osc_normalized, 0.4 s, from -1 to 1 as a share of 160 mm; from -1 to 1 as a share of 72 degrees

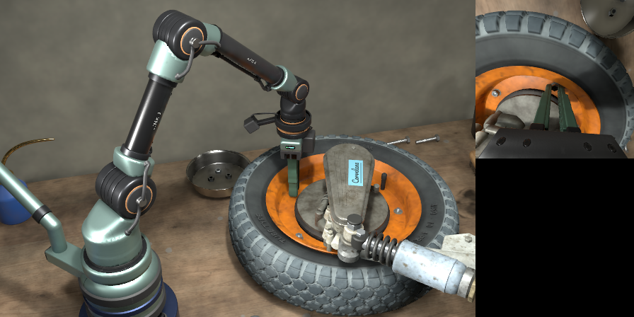R 401 -98 92, 0 0 -100, 92 40 0, 12. Camera -546 -686 971, 64 49 -58, 58 -82 -6

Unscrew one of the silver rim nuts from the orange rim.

[-0.004, 0.001, 0.001, -0.001, -0.003, -0.235, 0.32]
